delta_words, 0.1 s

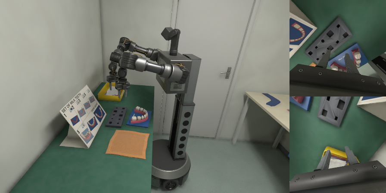R -252 616 1450, 0 100 0, -85 0 -53, 45. L -151 615 1288, 0 100 0, 85 0 52, 45. Base. Camera 1588, 2 43 90, 100 -6 0

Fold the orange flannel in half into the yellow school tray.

R right 0 L right 0 B500500572
